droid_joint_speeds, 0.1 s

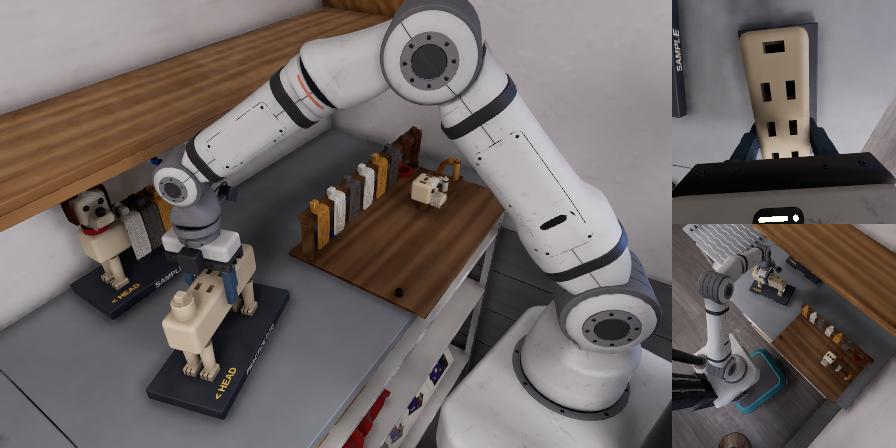R joints -33 33 93 0 54 95, 541 311 134, 0 0 -100, -89 -47 0, 58. Torso joints 484. Base. Camera -21 564 699, 58 -56 -60, -71 -71 -2

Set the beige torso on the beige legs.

[0.00, 0.00, 0.00, 0.00, 0.00, 0.00, 0.58, 0.000, 0.000, 0.000, 0.00]
